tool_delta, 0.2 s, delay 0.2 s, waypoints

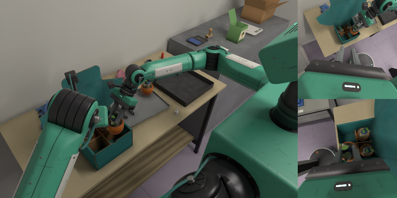R -116 700 637, -41 82 -41, -70 1 72, 31. L -144 473 410, -8 82 57, 99 -1 14, 22. Base. Camera 906, 3 68 74, 100 -4 0

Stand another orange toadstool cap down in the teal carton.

R478504522501500498489 L500500500500500500500 B500500500
